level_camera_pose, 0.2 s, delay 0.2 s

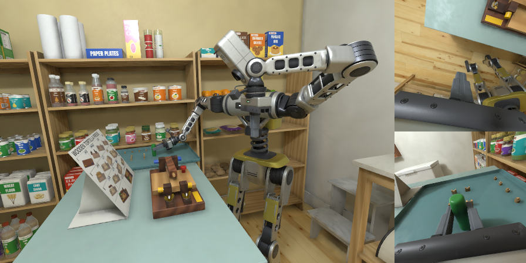R -312 382 1346, -91 26 -32, -33 0 95, 28. L 186 152 669, 0 100 0, -28 0 96, 0. Base. Camera 439, -1 20 98, 100 4 0
R422595587409526468467500595028 L546538417500600500472500596000 B500500500

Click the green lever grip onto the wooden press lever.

R422595587409526469467500595000
